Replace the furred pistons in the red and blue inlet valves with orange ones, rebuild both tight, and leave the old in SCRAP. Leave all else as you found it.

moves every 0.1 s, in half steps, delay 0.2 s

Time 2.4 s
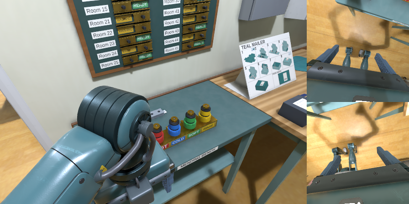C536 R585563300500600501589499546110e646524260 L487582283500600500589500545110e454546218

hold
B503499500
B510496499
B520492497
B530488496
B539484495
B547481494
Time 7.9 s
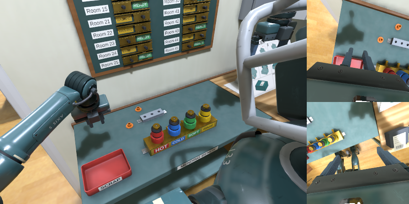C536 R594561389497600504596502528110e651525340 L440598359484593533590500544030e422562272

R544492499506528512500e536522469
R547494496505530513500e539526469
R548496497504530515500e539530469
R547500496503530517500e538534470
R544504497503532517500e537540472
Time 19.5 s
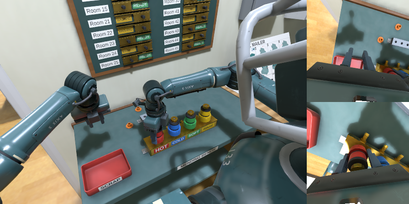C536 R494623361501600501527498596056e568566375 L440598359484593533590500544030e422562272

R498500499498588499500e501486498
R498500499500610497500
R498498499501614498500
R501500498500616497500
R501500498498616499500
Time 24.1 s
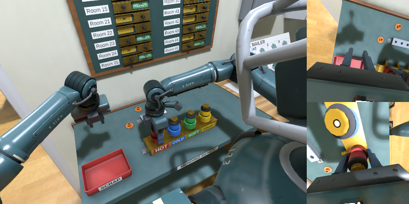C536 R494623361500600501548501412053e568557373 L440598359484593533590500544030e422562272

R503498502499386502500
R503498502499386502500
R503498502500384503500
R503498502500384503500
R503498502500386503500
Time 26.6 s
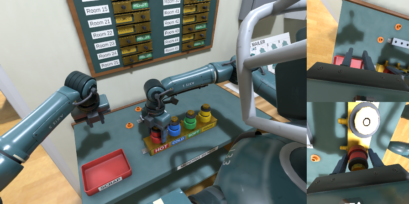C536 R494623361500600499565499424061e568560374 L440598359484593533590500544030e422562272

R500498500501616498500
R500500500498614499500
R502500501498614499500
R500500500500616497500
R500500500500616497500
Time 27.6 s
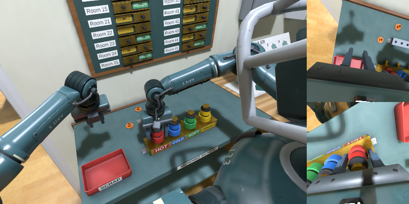C536 R494623361500600500402500482061e567550370 L440598359484593533590500544030e422562272

R500500500500566500500
hold
hold
hold
hold
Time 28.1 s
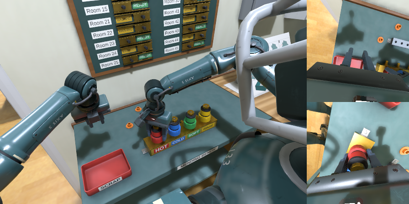C536 R494623361500600500409500542053e566545367 L440598359484593533590500544030e422562272

hold
R500500500500454500500
R500500500502408501500
R500498500500386503500
R500498500500384503500
R502498501499384504500
R502498501499386504500
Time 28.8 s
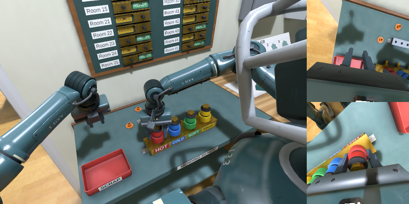C536 R494623361501600500402501480053e566548369 L440598359484593533590500544030e422562272

R502498501499386504500e509516511
R502498501499386504500
R502498501497384505500
R502498501498384503500
R502498501498386503500
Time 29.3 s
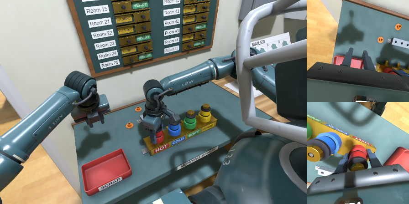C536 R494623361501600501458501409053e567553372 L440598359484593533590500544030e422562272

R502498501498386503500
R502498501498386503500
R503498502499386502500e504512505
R503498502499386502500
R503498502499384502500
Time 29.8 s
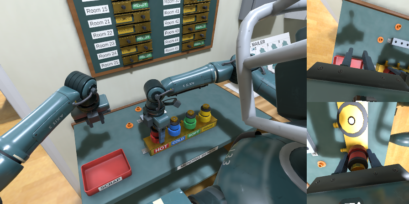C536 R494623361500600500565501424053e568559374 L440598359484593533590500544030e422562272

R503498502500384503500
R503498502500386503500
R503498502500386503500
R503498502502386504500e505504503
R502498504501386506500
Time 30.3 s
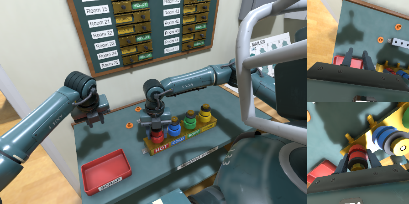C536 R494623361501600499598499518053e568563375 L439598359484593533590500544030e422562272

R500500503499384504500
R502500501498384503500
R502500501498392503510
R502500501498430503508
R502500501498478503500
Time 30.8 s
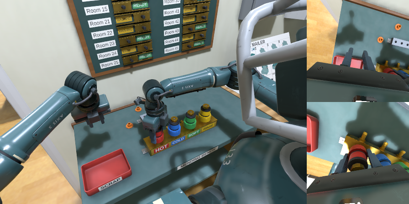C536 R494623361502600501535498594053e567565375 L440598359484593533590500544030e422562272

R500500500499540502500
R498500499498588499500
R498498499498610499500e500484497
R500498500498614499500
R500500500500616497500
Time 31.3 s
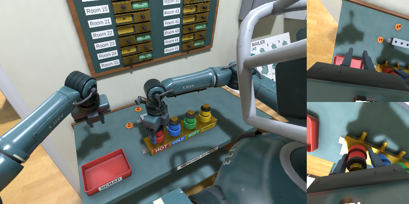C536 R494623361500600500553500585061e568566375 L440598359484593533590500544030e422562272

R500502500500616497500
R500500500500616497500
R500498500498616499500
R500500500498616499500
R500500500500614497500
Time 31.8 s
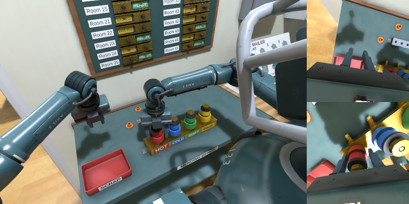C536 R494623361501600500600499497061e568562375 L440598359484593533590500544030e422562272

R500500500500614497500
R498500499501616498500e497478493
R500500497500616497500
R501500498500616497500
R502500501500616497500
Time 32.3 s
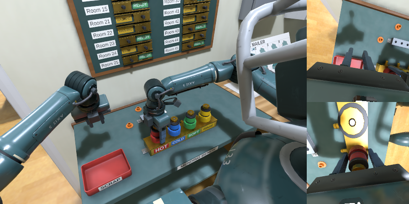C536 R494623361500600500547500412061e568559374 L440598359484593533590500544030e422562272

R500500500500614497500
R497500500501614498500
R500500500501616498500
R500500500498616499500
R500500500498616499500e496474488
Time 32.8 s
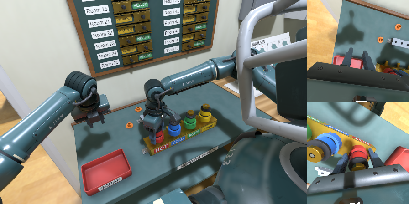C536 R494623361500600500448500415061e568554372 L440598359484593533590500544030e422562272

R500500500500616497500
R500498500500614497500
R500498500500614497500
R500500500500608497484
R498500499500568500500
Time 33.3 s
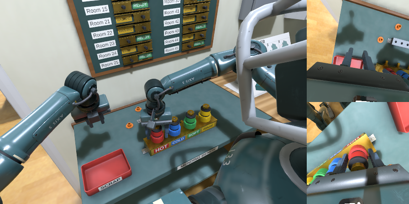C536 R494623361500600500400500502061e567548369 L440598359484593533590500544030e422562272

hold
R500500500500502500500
hold
R500500500500498500491
hold
R502500501500492500500
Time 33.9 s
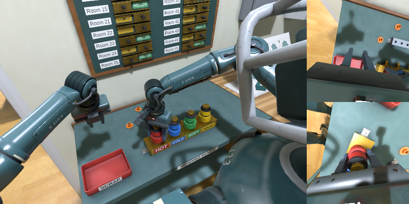C536 R494623361500600500409500541053e566545367 L440598359484593533590500544030e422562272

R502500501500454500500
R502500501502412501500
R502500501500390503500
R500500500500386503500
R502500501499384504500
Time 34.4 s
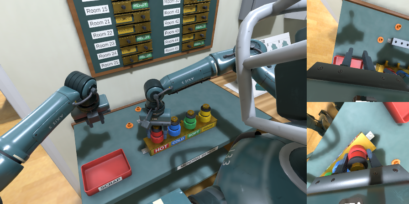C536 R494623361500600500400500500053e566547369 L440598359484593533590500544030e422562272

R502500501499384504500
R502500501499386504500
R502500501498386506500e509516511
R502500501497386505500
R502500501498384503500
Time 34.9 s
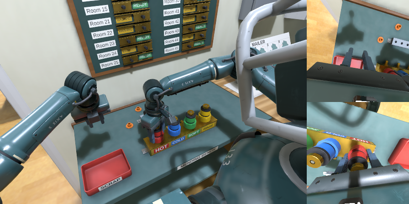C536 R494623361501600501449501414053e567553372 L440598359484593533590500544030e422562272

R502500501498384503500
R502500501498386503500
R502500501496386502500
R502500501497386500500
R502500501499386502500e502510504
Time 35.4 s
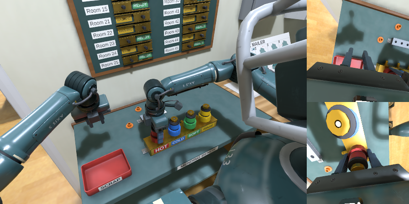C536 R494623361500600501548501413053e568558374 L440598359484593533590500544030e422562272

R503500502499386502500
R503500502499384502500
R503500502500384503500
R503498502500386503500
R502496501500386503500
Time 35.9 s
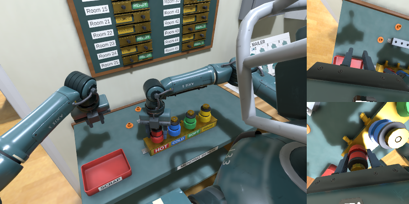C536 R494623361501600500600499498053e568562375 L439598359484593533590500544030e422562272

R502496501499386504500
R502494501499386504500
R503492502498386506500
R503492502498392506500e511500505
R502492501498430503500
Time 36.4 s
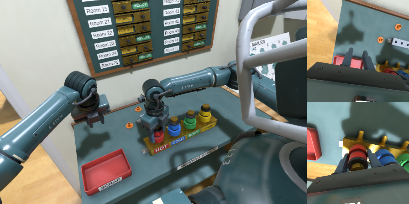C536 R494622361502600501553498584053e567565375 L439598359484593533590500544030e422562272

hold
R502498501501496498500
hold
R502496501500502500500
R502486501500512500500
R502470501501524498500
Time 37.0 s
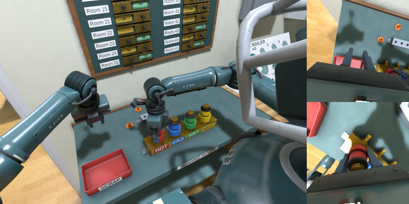C536 R494622361500600500515500599053e568565375 L440598359484593533590500544030e422562272

R502444501501530498500
R502426501500530500500 L503500500
R512420514500530500500 L512500501
R527426531498530499500 L526502501
R548440553498530499500 L549504503
